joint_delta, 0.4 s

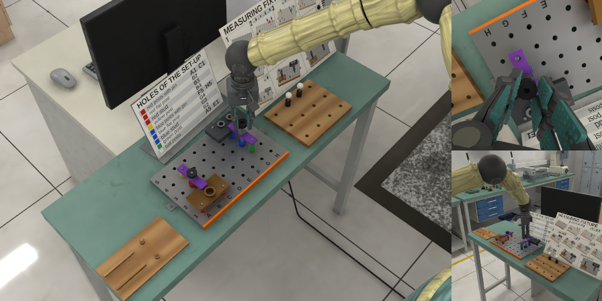R joints 115 38 36 89 -65 -56 -107, 823 -335 130, 0 0 -100, 64 77 0, 25. Torso joints 767. Camera 166 344 1212, 45 -42 -79, -71 -71 -3

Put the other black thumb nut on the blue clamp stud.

R493497498498499507502475
